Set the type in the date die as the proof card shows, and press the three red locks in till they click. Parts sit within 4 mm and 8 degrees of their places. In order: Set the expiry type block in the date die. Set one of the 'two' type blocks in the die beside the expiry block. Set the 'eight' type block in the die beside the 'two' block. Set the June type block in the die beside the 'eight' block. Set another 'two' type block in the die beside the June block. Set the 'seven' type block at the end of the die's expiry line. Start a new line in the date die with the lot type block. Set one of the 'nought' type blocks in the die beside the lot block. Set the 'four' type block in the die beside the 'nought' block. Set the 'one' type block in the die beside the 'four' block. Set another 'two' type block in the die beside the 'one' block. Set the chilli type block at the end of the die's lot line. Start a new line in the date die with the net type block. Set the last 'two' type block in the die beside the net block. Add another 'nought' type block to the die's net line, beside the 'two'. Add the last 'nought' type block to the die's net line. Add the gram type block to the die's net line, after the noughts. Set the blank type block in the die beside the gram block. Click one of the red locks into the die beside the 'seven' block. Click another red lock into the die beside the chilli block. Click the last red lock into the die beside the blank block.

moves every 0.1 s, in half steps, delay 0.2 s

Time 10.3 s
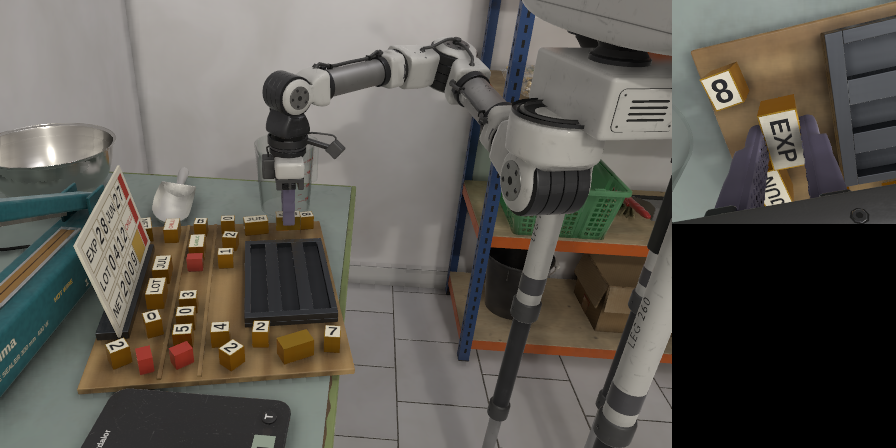C528 R479615474499600500506500400024e553552525

R488498382500586500500e416494460
R489500380500586500500e411504454
R489500380500588500500e413498446
R486500381500588500500e410504440
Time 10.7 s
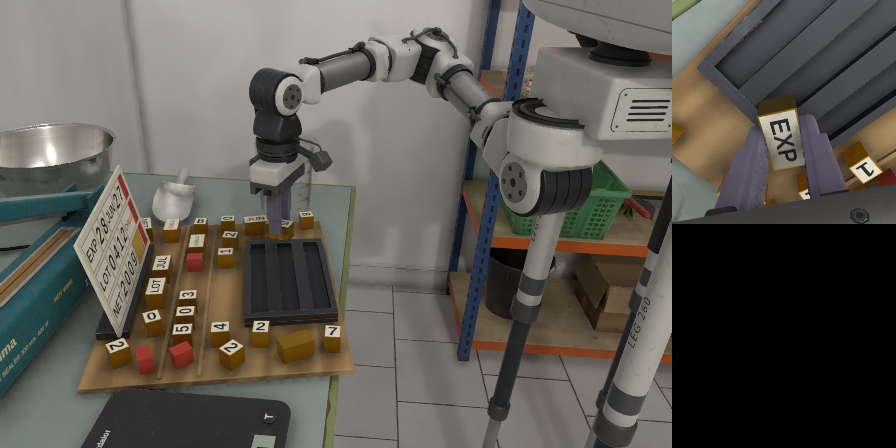C528 R477613453500600500452500412024e537550517

R487502384500588500500e415504436
R487506391498584499500e424496432
R491508415498572499500
R494504442500554500500
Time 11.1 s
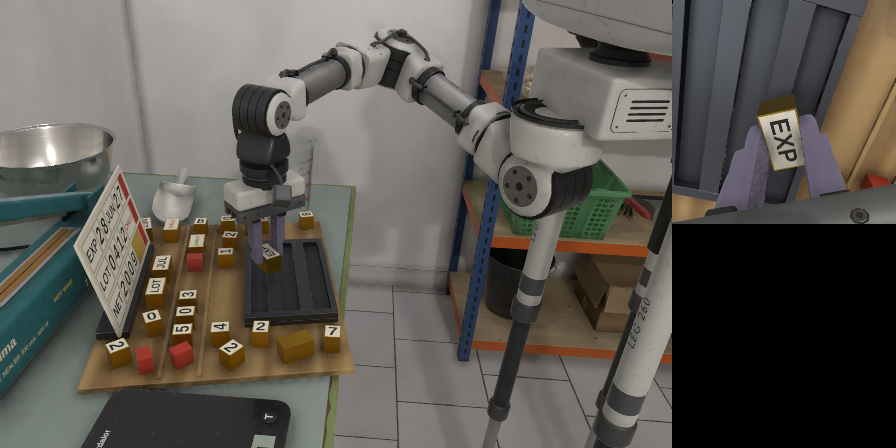C528 R474613429500600501411500454024e520550504

R496502472500530500500
hold
hold
hold
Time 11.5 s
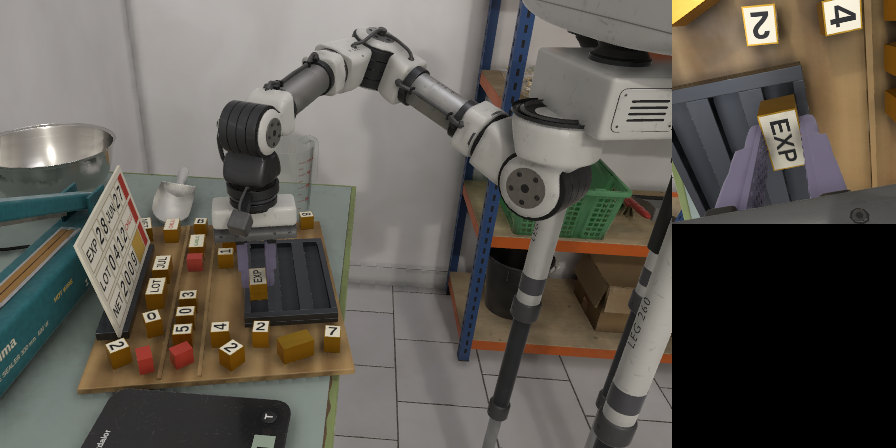C528 R473614419500600500401500485024e516548498

R502508501501500503500
R504518500
R503528499
R501528498500502500500
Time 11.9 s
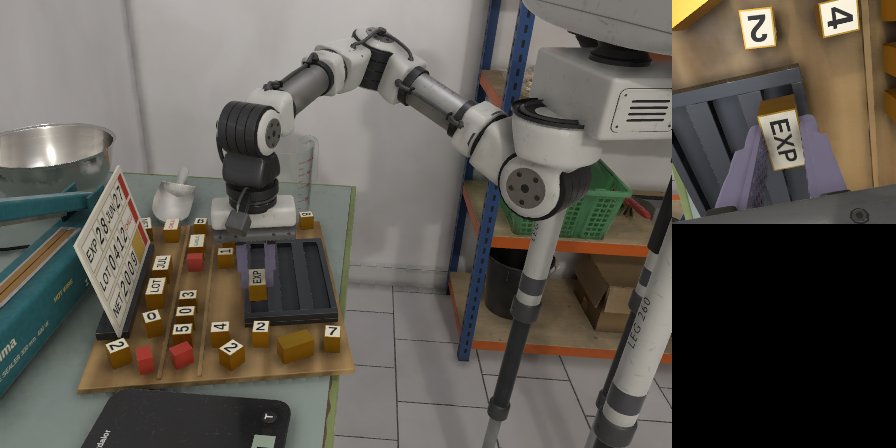C528 R473615419499600500401499485024e516549499

R502524497
R502516497500500500511
hold
R501504498
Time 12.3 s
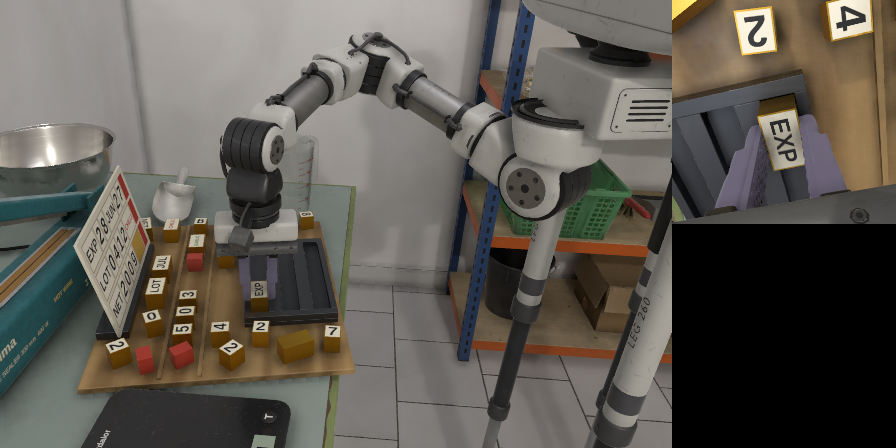C528 R474620418499600500401499486024e515551499

hold
hold
hold
hold
hold
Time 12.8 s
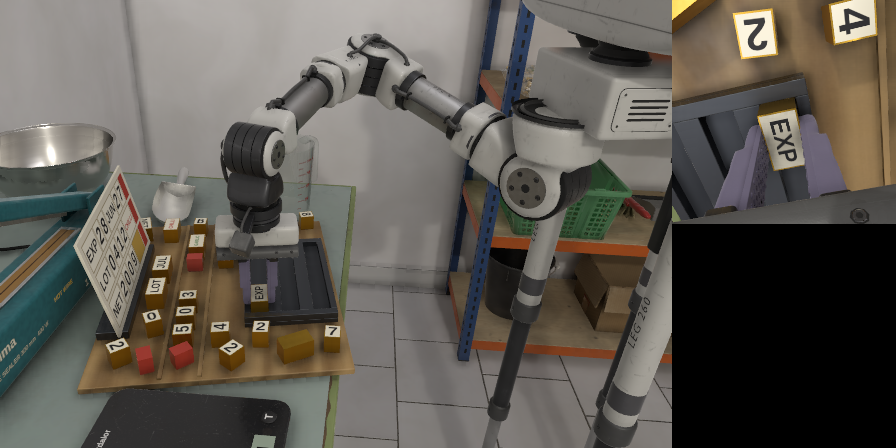C528 R474621418499600501401499485024e514551499

R500500500
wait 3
R498480499500498500500
R498462492500492500503
R493460465500470500500e483486471
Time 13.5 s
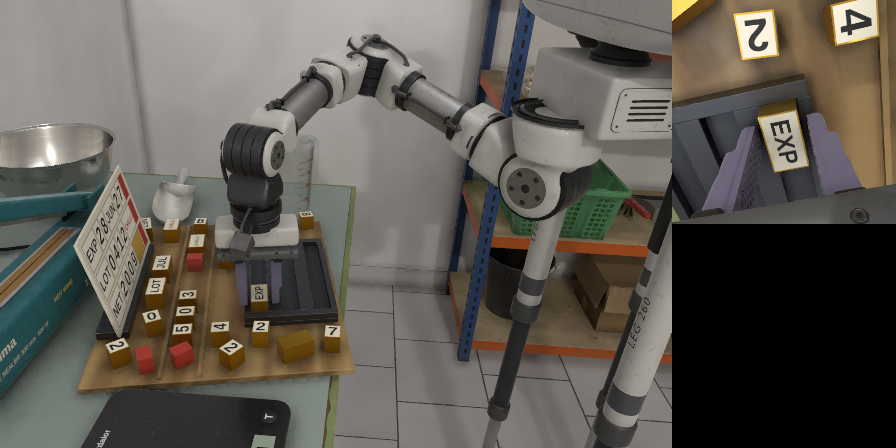C528 R474621418499600500401499485035e515551499

R487476433500442500500e460500447
R479492398500420500500e437516419
R476500382500412500500e431526403
R481504397500422500500e443526413
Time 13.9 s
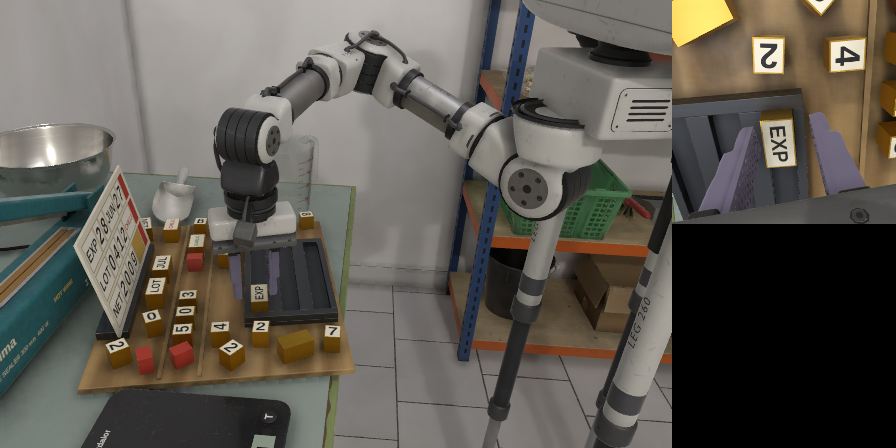C528 R472614409499600500409500459038e508551489

R486506431500442500500e464522440
R492504467498468499500e483512471
hold
hold
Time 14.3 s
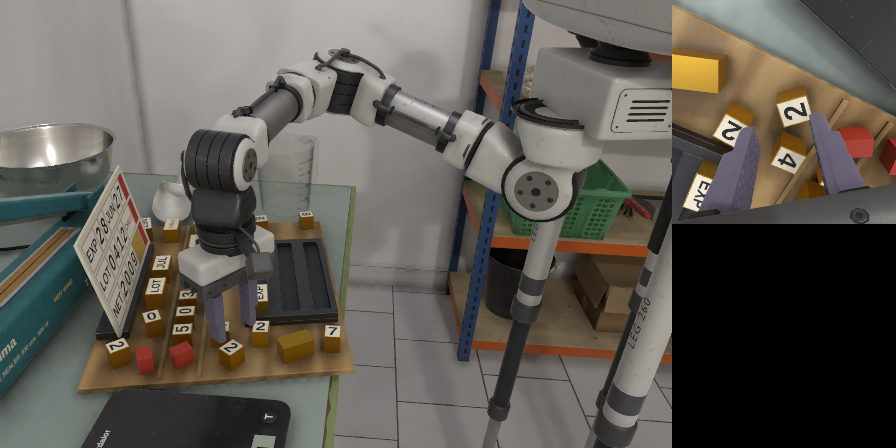C528 R468615391500600500438500421038e499555476

hold
R500500500
R501508498
R501524498499504502500
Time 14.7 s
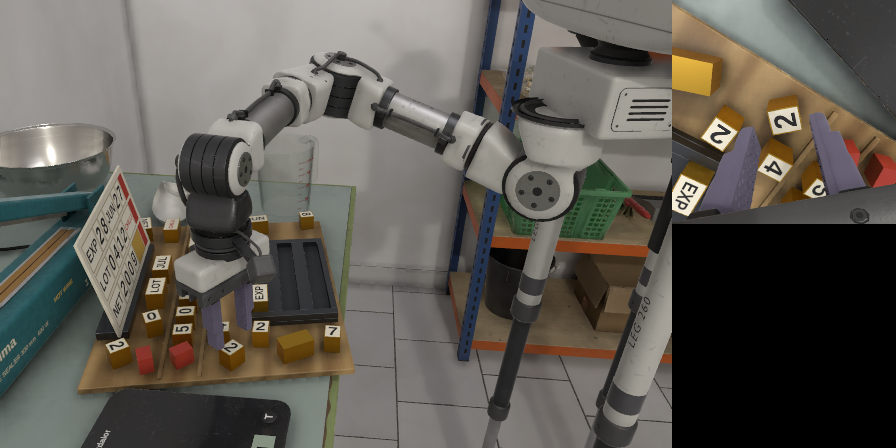C528 R468615390500600500440500420038e499555476

R501536498
R501534498500504500500
R503526499500502500476
R500516500
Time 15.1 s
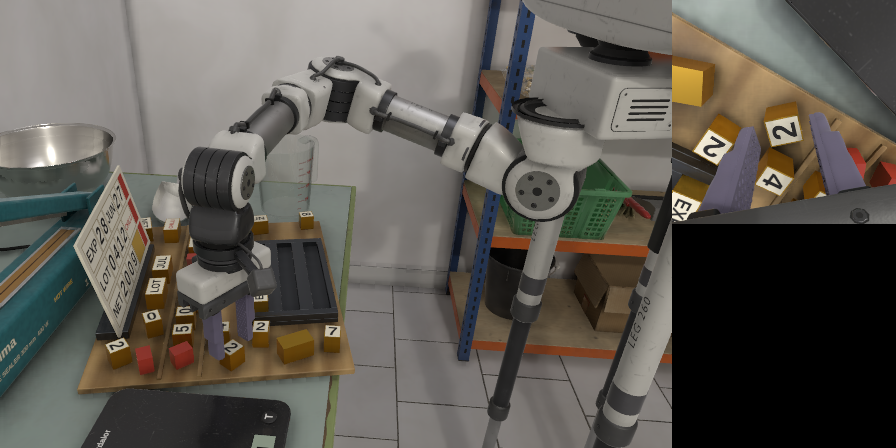C528 R468620390500600500438500421038e498558476

hold
hold
hold
hold
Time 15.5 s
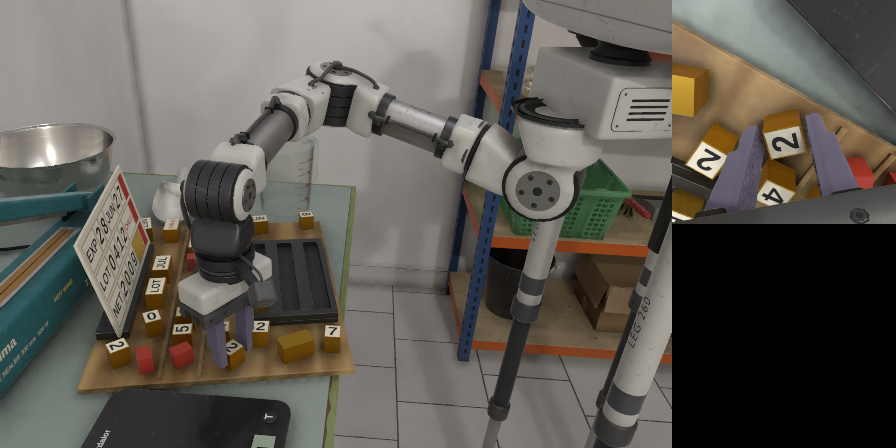C528 R468623390500600500438499422024e498559476

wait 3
R500480500500498500500
R501460503500490500500
R502444515500466500500e512476512
R502446532500436500500e516484524
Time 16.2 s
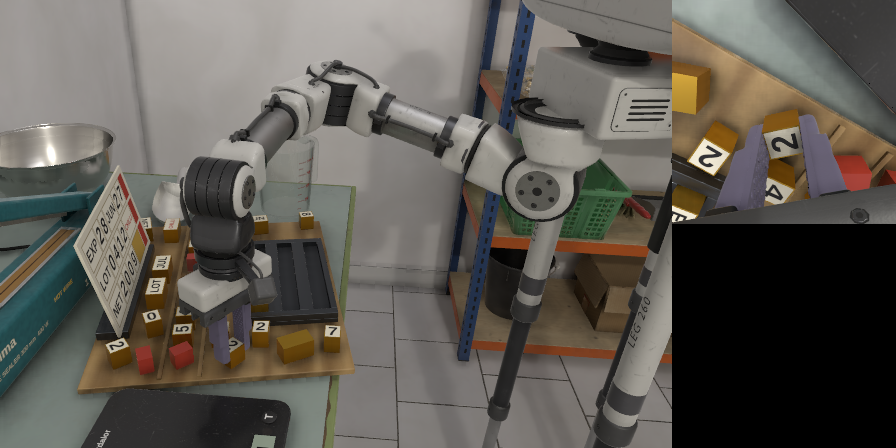C528 R468619390500600499440499420024e499558476

R504464547500412500500e518502539
R505486557500398500500e519520549
R506498563500392500500e521524553
R506500563499390502500e525526555
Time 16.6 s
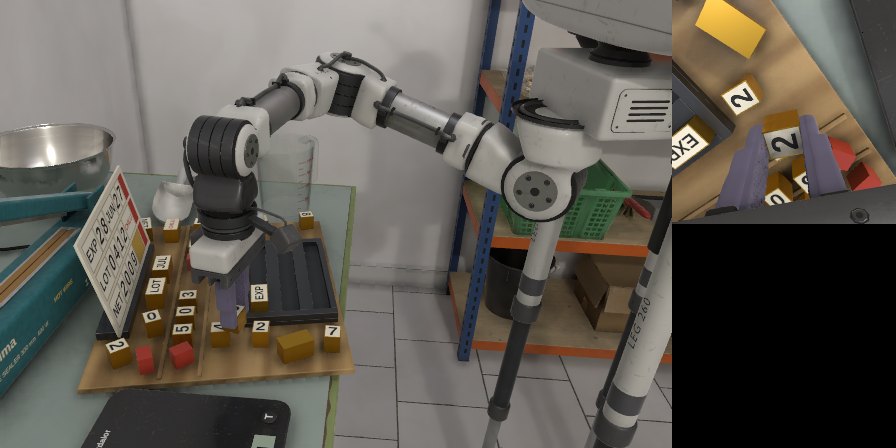C528 R469611398500600499490499401024e502557483

R506500563499390502500e526528553
R506500563500390500500e526528549
R506500563502390501500e527530547
R506500563499390502500e532526548
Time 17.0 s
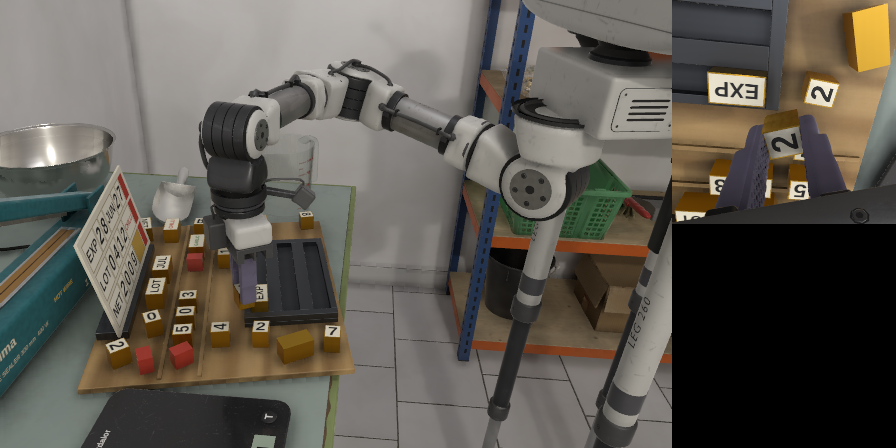C528 R471611411500600499561499421024e507563494

R506502563499390502500
R505504560500394500500
R505506545502412501500
R503506530502434501500e516512519
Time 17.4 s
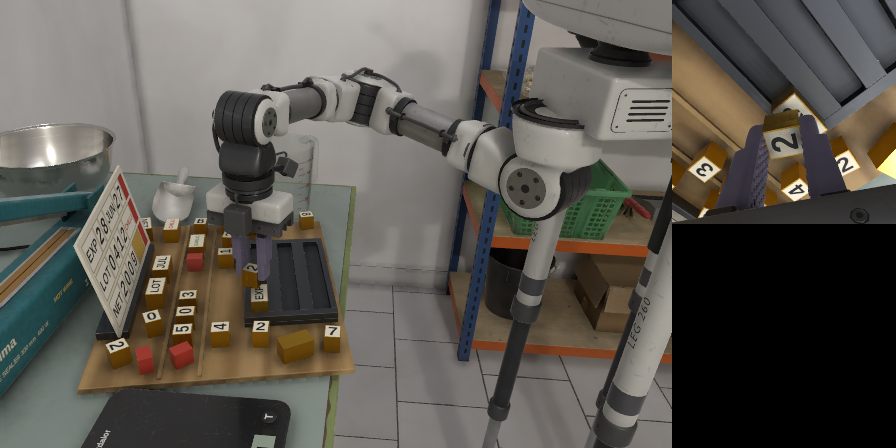C528 R472612424500600499599500484024e513569503

R501504514500464500500
R500502504500486500500
R500500500
hold
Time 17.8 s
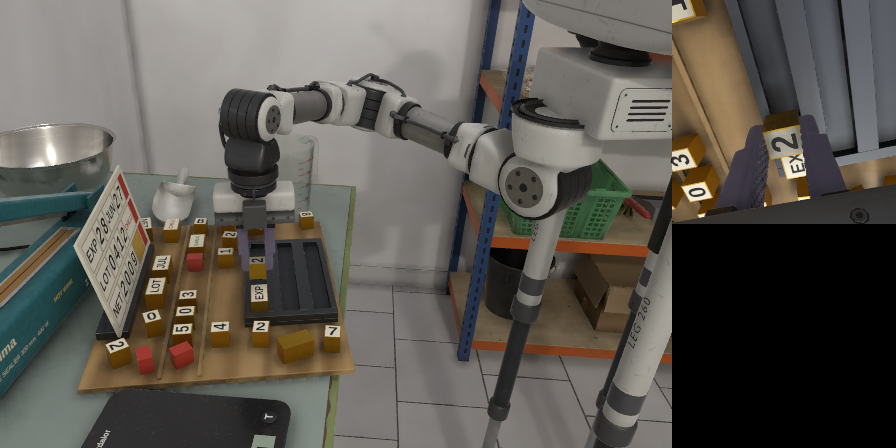C528 R472613428500600500599500514024e516571506

hold
R501514498
R502528497500502500500
R503534495
R502530497
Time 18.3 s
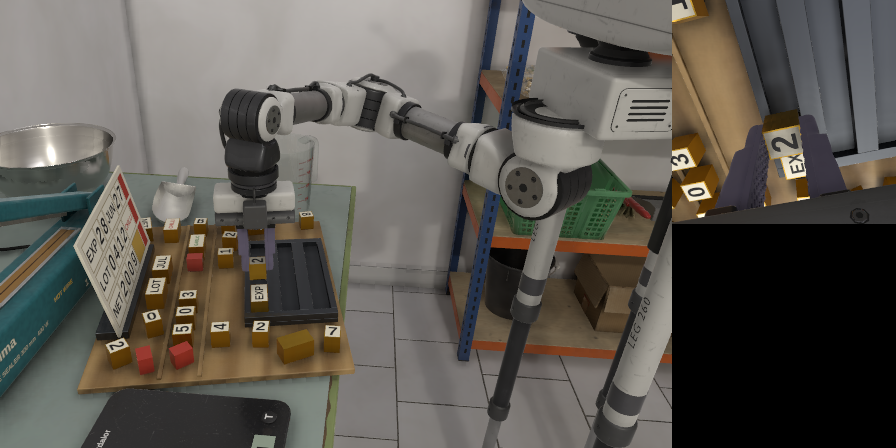C528 R472614428500600500599500514024e516572506

R501524498
R501518498500500500511
R502510497
hold
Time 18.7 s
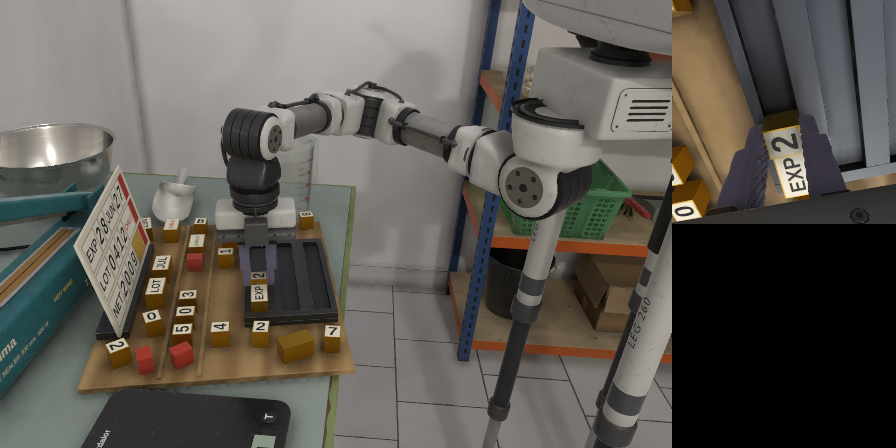C528 R472620427500600500599500514024e515575506

hold
hold
hold
hold
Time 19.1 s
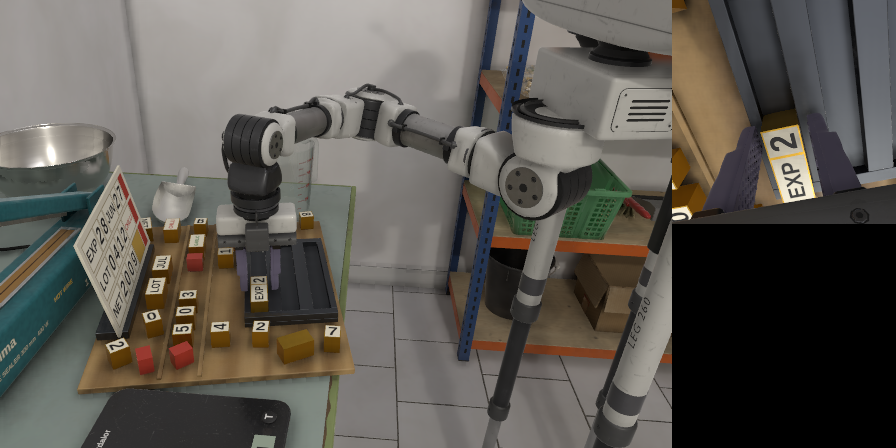C528 R473621427500600500599500514035e515576506

hold
R500496500
R500484500e498480499
R500468500e498462499
R500452500e500446500
R500444500e498444499
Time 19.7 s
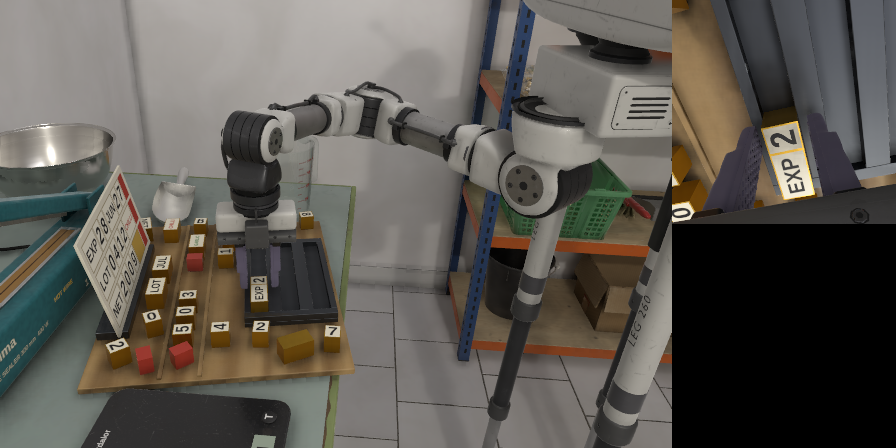C528 R473617427500600500599500514035e515572506

R499436502e498442499
R500440500e498446499
R500448500e498450499
R500456500e498452499
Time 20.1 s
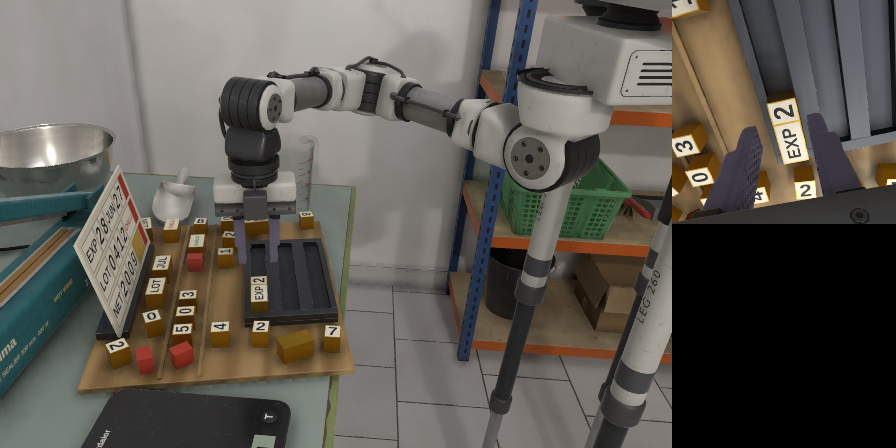C528 R473605427500600500599500514035e515561506

R500466500e500456500
R500480500
hold
hold
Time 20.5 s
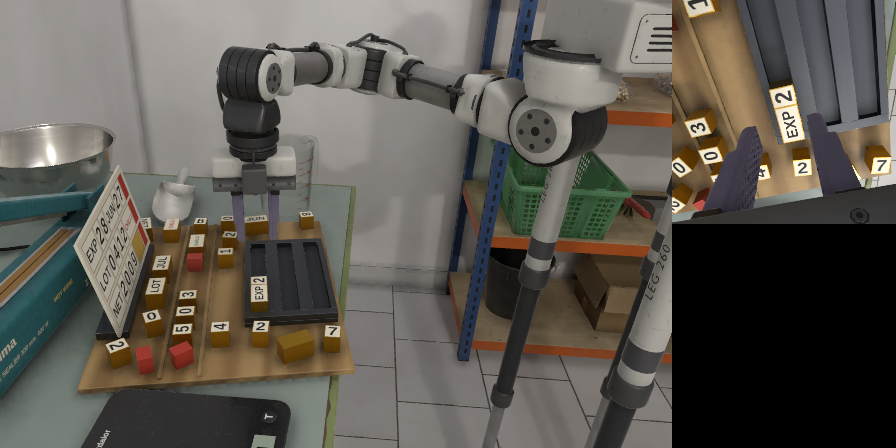C528 R473598427500600500599500514035e515552506

hold
hold
hold
R500500500500502500500
R501500506501508498503
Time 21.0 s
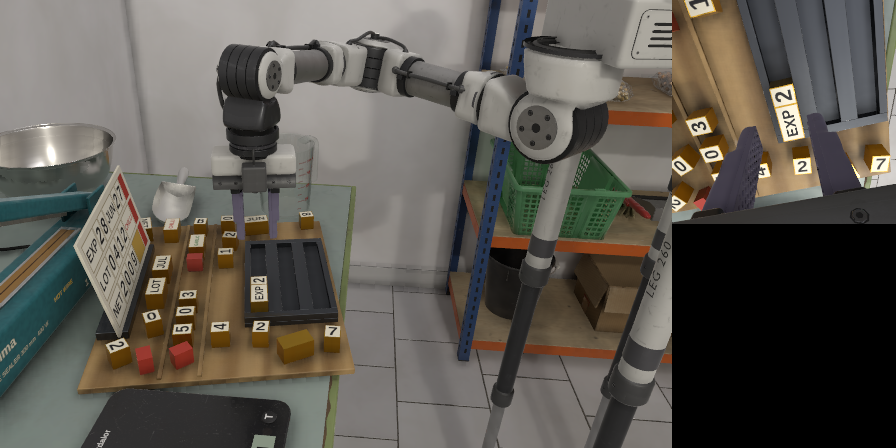C528 R473598427500600500599500514035e515553506

R505500519503534499500
R508500536503562502500
R514500553503586502500e541486537
R517498567505596503500e551480543
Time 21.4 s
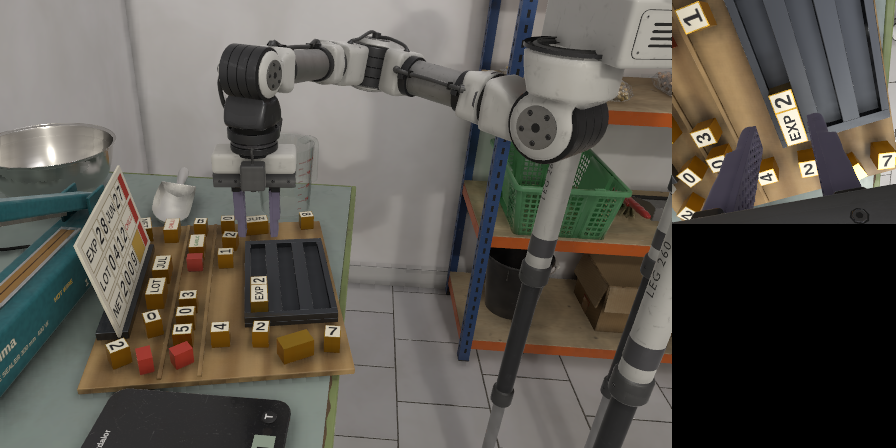C528 R473598430500600501600500492035e517552508

R518498574505602503500e555482544
R519500575507604504500e558484543
R519500575506604506500e559486538
R519500575505604508500e563488539
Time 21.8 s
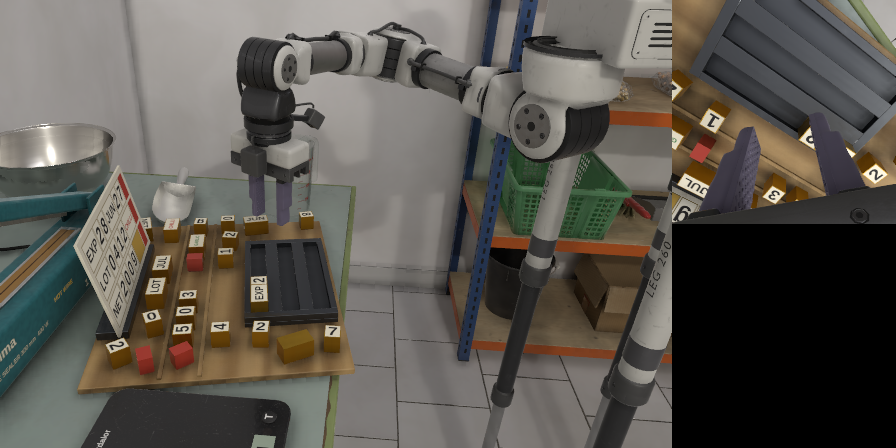C528 R477598444499600505572504430038e528549517

R518500574504604509500e562486533
R517502576504604509500e564486533
R518512574504604509500e562494529
R518522574503604511500e563500527
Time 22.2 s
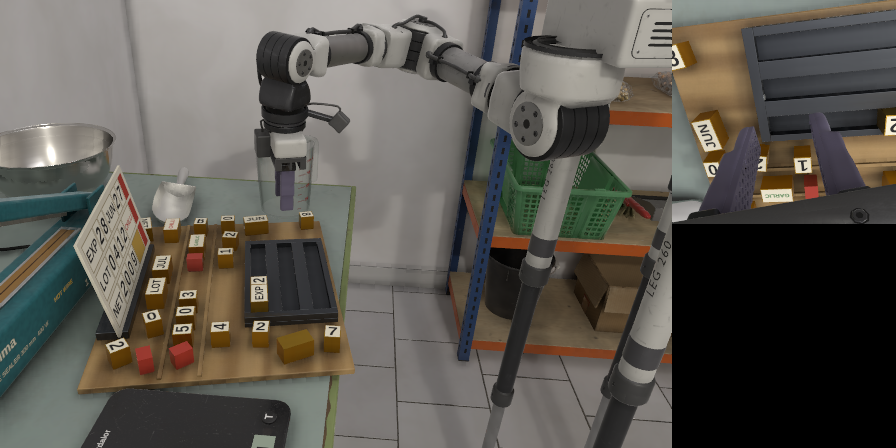C528 R481598460497600509508509401038e541546524

R518538574502604513500e562510524
R519548575503604514500e562514522
R519554573502604515500e560524521
R516552569502600515500e555528517
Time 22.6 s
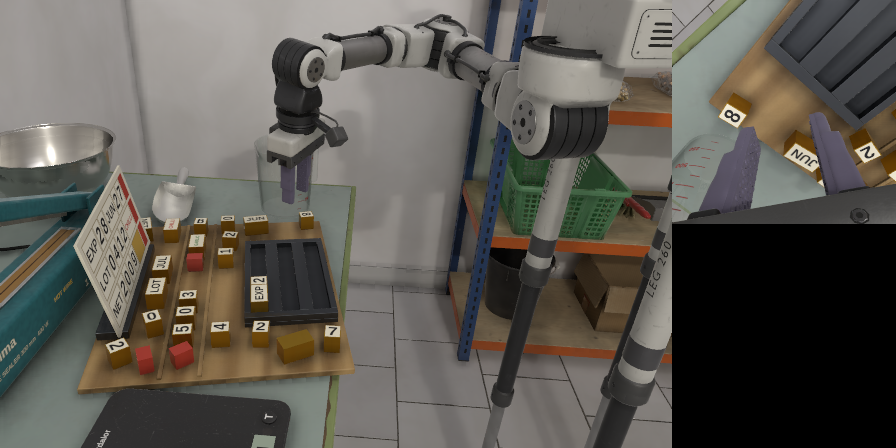C528 R485605475496599513439508421038e554548529

R512542552501582514500e542526512
R510534534499560509500e525520506
R504516517500534504500e514506504
R500506507501514503500e504500500
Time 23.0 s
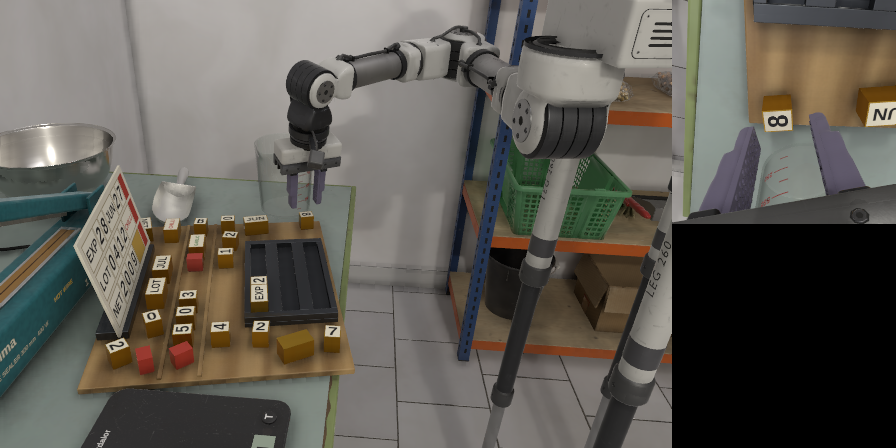C528 R487614486495599516406501467038e562553531

hold
hold
hold
R502516501500500500500
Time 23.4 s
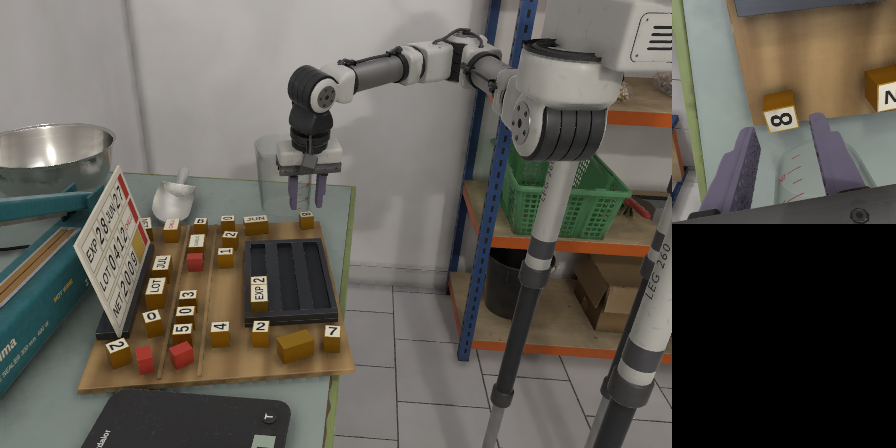C528 R487615487495598517404500473038e563553531

R502532501500502500500
R502538501
R500530500500502500476
R500520500
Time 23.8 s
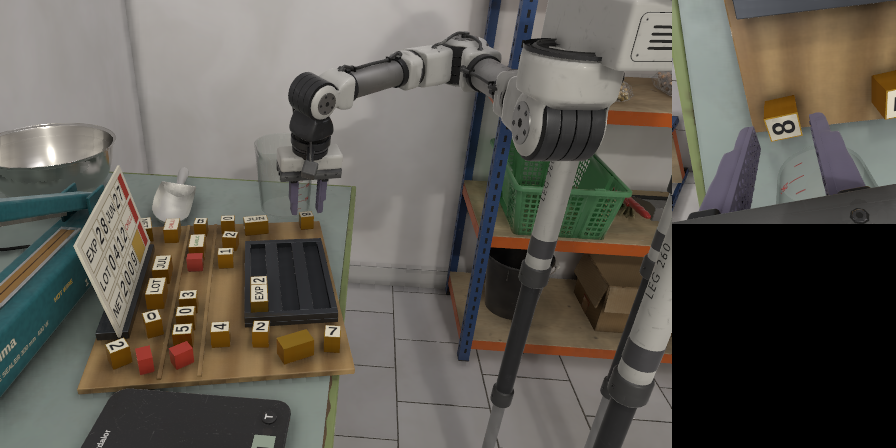C528 R488620487495598517403500474038e563556532

R500512500
hold
hold
hold
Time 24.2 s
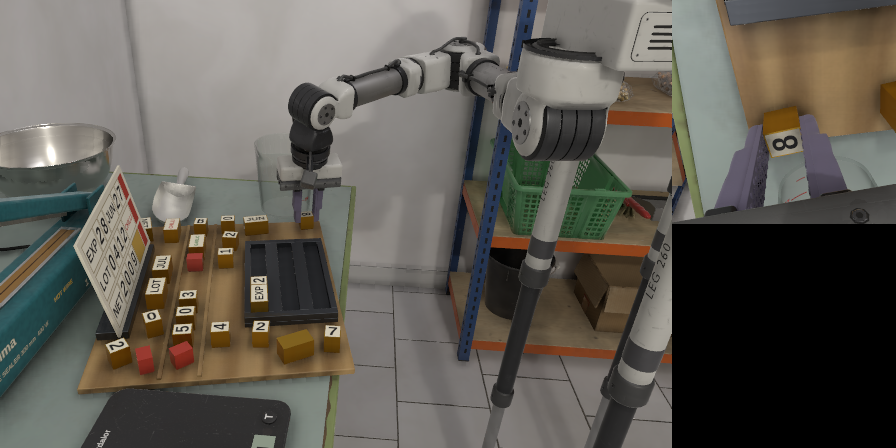C528 R488622487495598517403499475024e563557532

hold
R500484500498498499500
R499462497499492497500
R495444485499470494500e489464498
R492444471498446492500
R487464457496424488500
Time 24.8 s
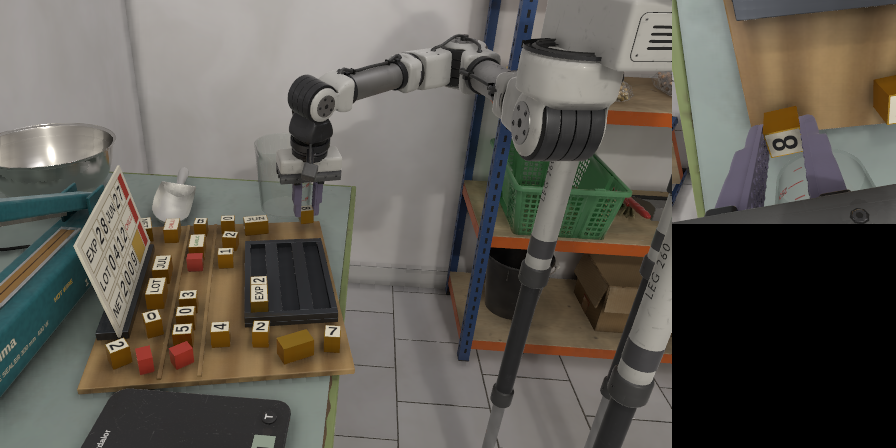C528 R487616486496599516406501467024e562554531

R485488448494412487500
R482498442493408489500
R483500440492408490500e457504485
R484500438491406492500e454504483
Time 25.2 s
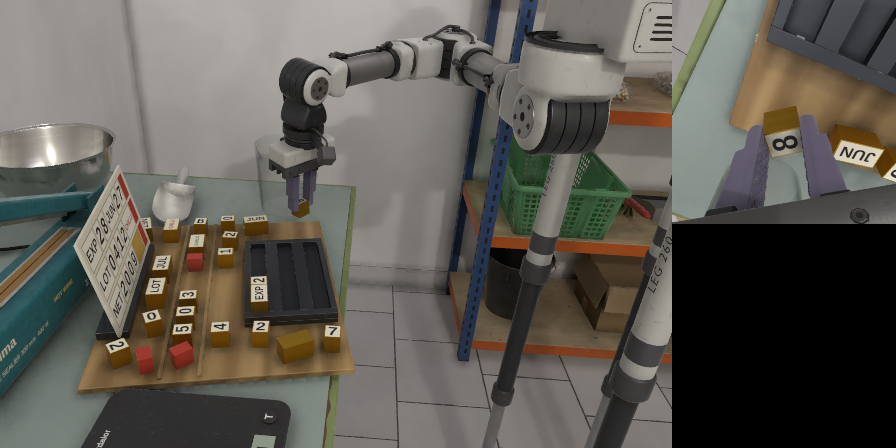C528 R484612476497599510439506421024e555552530

R483500440491406492500e454508483
R480496441490406496500e455512482
R482502442489406498500e457516483
R483500440489406498500
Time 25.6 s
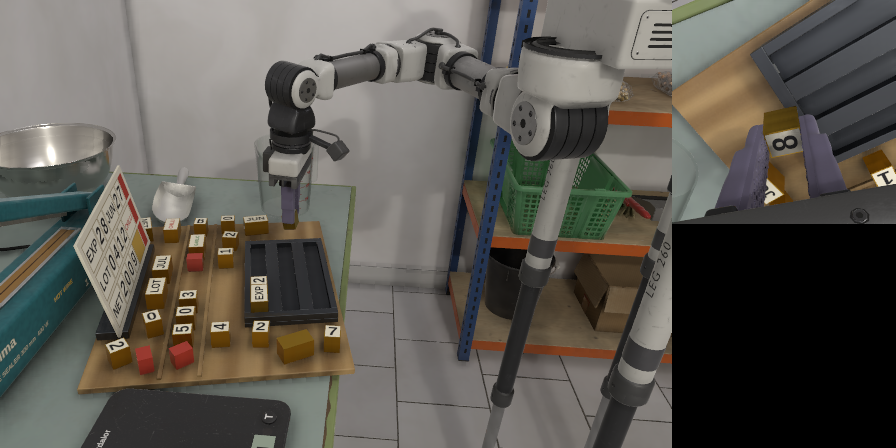C528 R481611464499600502499502400024e546554527

R482498442490406501500
R483502440489406503500
R481500439488408504500e458518476
R482500442489408507500e460514478
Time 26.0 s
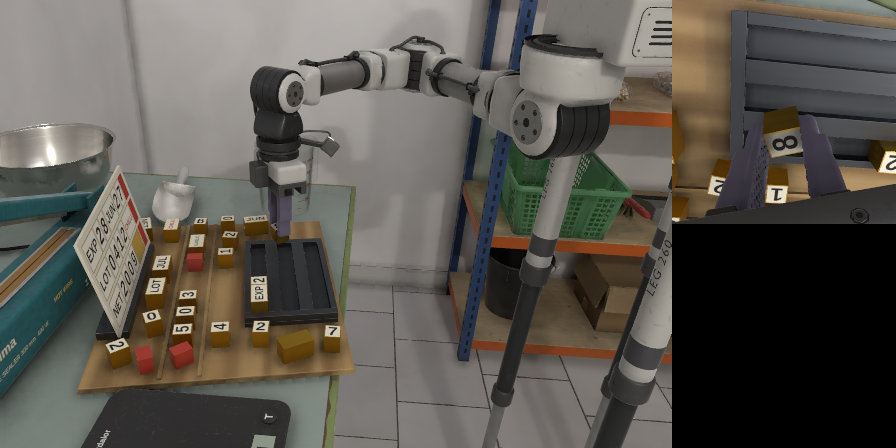C528 R477612452500600494560495420024e538558523

R483500440488406509500e463516477
R484502443488406512500e464522475
R483500445488410512500e467516477
R489508458491426511500
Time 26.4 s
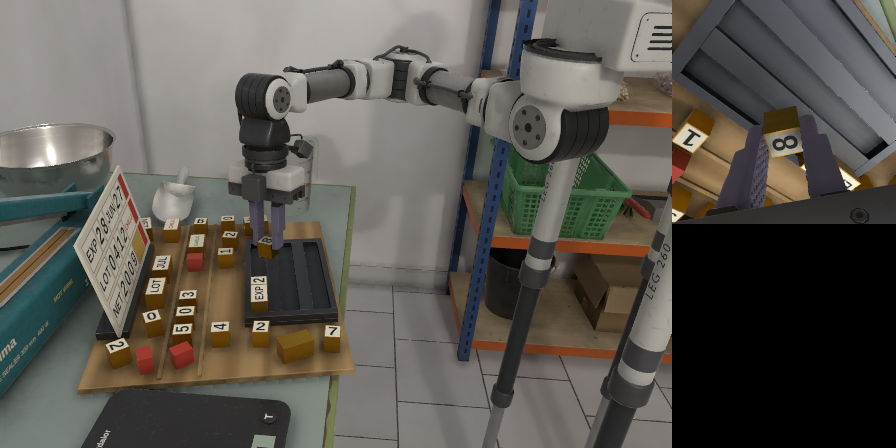C528 R473611440502599487596495473024e530561518

R492504471492446509500
R497504486497470505500
R498500496499488502500
hold
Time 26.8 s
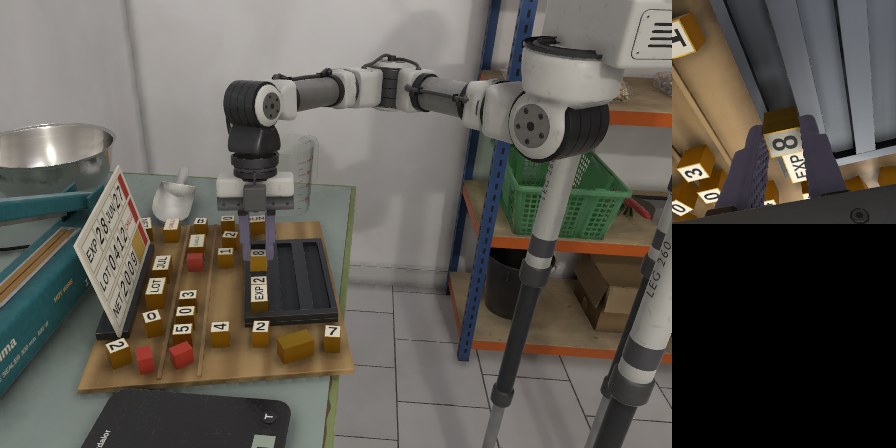C528 R472613434502599483599500513024e526564515

hold
hold
R501512498500502500500
R502526497500504500500
R502532497500504500500
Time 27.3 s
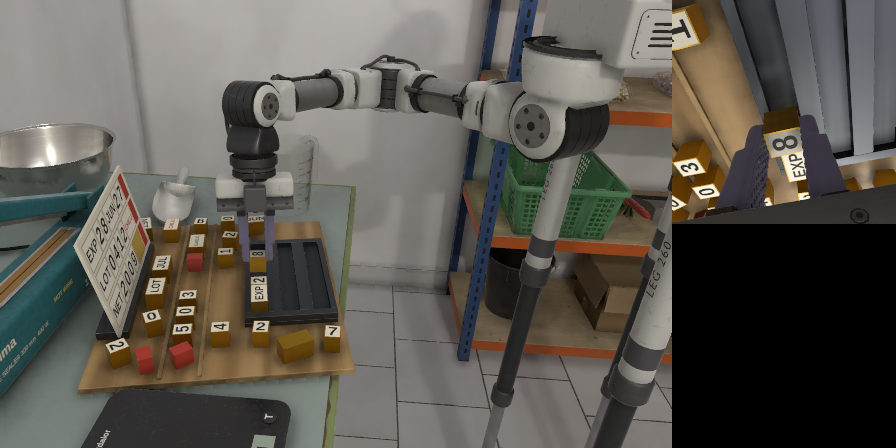C528 R471613433502599483599500514024e526565515

R501530498
R501522498
R500516496500500500511
R501510498
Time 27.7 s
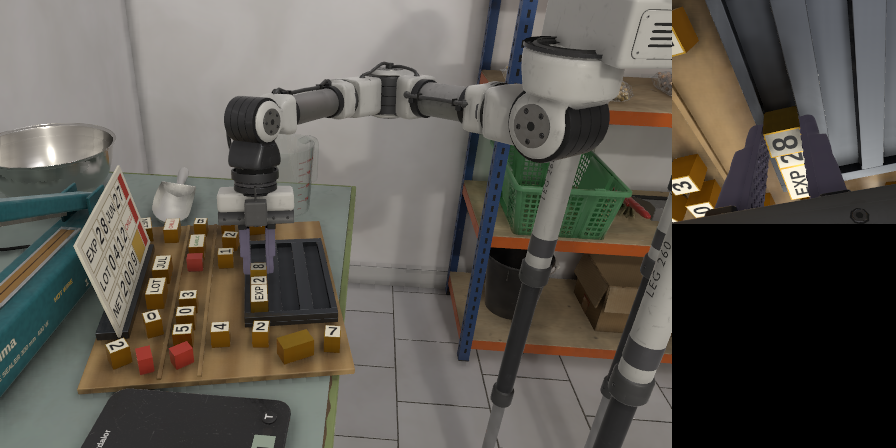C528 R472619433502599483599500512024e526568514

R501504498
hold
hold
hold
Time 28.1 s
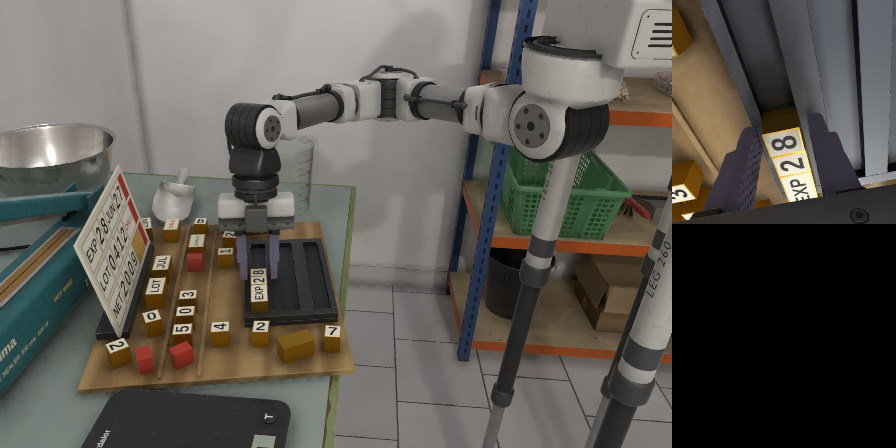C528 R472620433502599483599500512035e526569514

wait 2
R499482502500502500500e499484502
R499464509501508498503
R494464532503530495500
R490478558508556491500
R485492589511578490500e539476529
